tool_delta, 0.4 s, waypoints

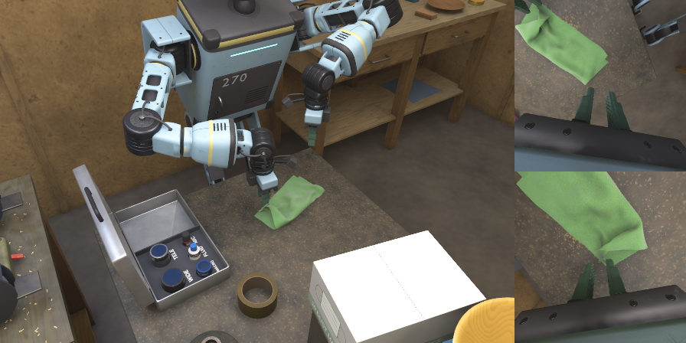R 16 865 904, 3 100 8, 36 7 -93, 21. L 168 755 1046, 0 100 0, 23 0 97, 22. Base. Camera 930, 0 65 76, 100 0 0

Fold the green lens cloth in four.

R494521493517520549500 L500500500 B500500500
